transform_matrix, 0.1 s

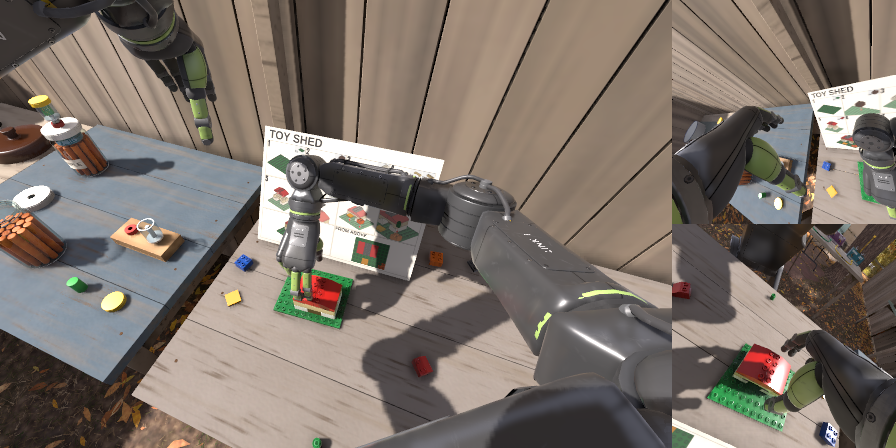R 419 -55 100, -2 -7 -100, -86 51 -2, 80, tips 15 -1 124, 24 94 126, 6 94 126, -10 40 64, -21 39 58. L 528 56 431, 0 0 -100, -100 0 0, 96, tips 15 12 123, 21 -106 124, 4 -106 125, -13 -107 122, -28 -104 102. Base. Camera 98 -20 654, 62 -17 -77, -26 -96 0
right matrix: -0.511 -0.859 -0.021 0.419 -0.857 0.511 -0.073 -0.055 0.073 -0.019 -0.997 0.100; gripper: 0.080; thumb: 0.015 -0.001 0.124; index: 0.024 0.094 0.126; middle: 0.006 0.094 0.126; ring: -0.010 0.040 0.064; little: -0.021 0.039 0.058
left matrix: 0.000 -1.000 -0.001 0.528 -1.000 0.000 0.001 0.056 -0.001 0.001 -1.000 0.431; gripper: 0.096; thumb: 0.015 0.012 0.123; index: 0.021 -0.106 0.124; middle: 0.004 -0.106 0.125; ring: -0.013 -0.107 0.122; little: -0.028 -0.104 0.102
base: 0.000 0.000 0.000

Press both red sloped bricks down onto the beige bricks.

right matrix: -0.509 -0.860 -0.035 0.434 -0.850 0.509 -0.136 -0.075 0.135 -0.040 -0.990 0.099; gripper: 0.078; thumb: 0.015 0.000 0.124; ring: -0.010 0.040 0.066; little: -0.021 0.040 0.059
left matrix: 0.000 -1.000 -0.002 0.528 -1.000 0.000 0.000 0.056 0.000 0.002 -1.000 0.431
